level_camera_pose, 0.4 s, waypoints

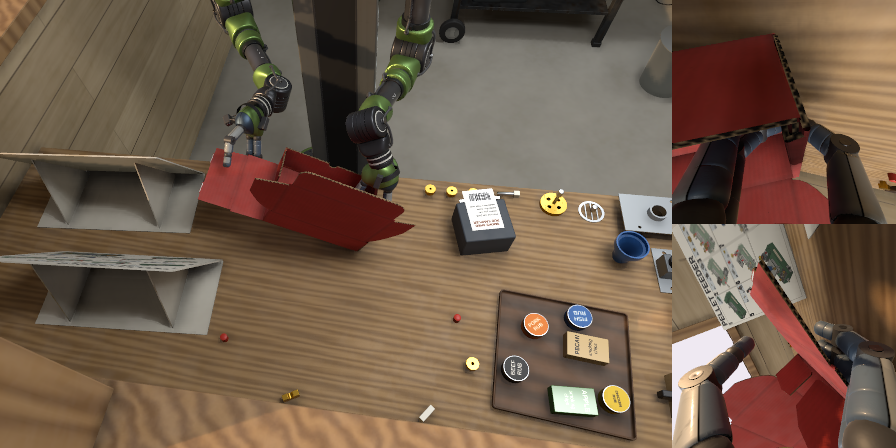R -281 906 703, -28 39 -88, 29 91 31, 67, tips 0 -42 146, 12 41 146, -12 42 147. L 31 1023 632, -31 87 -39, 93 18 -33, 4, tips 0 12 146, 12 -12 146, -12 -6 145. Base. Camera 1057, -4 86 51, 100 4 0
R430726426472539412529591531067t500500500i500500500m500500500 L508756408469587461593518467004t500500500i500500500m500500500 B500500500

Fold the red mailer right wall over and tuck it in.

R431727428461538416503591540066t500501500i500500501m500499500 L508756408469587461592518466000t500475486i500522489m500507498
